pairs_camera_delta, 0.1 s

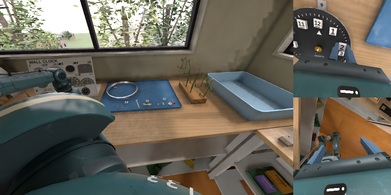R 447 118 -10, 0 79 62, 71 44 -56, 110. L -423 60 600, 1 79 62, 100 -5 5, 21. Base. Head 45 38. Camera 490, 0 -79 -62

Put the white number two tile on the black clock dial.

R: position x=+0 y=+0 z=+0 | L: position x=-4 y=+15 z=+9 rotation rx=+0.0 ry=-0.1 rz=+0.1 grip=-11 | base forward=+0 left=+0 turn_left=+0.0
